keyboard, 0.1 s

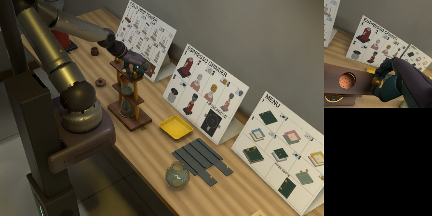R -116 1089 1480, -1 100 0, 96 1 26, 18, tips 16 29 124, 24 63 125, 6 60 125, -10 43 56, -22 42 51. Base. Camera 1377, 0 65 76, 100 0 0

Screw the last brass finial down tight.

> r1 e11 x15
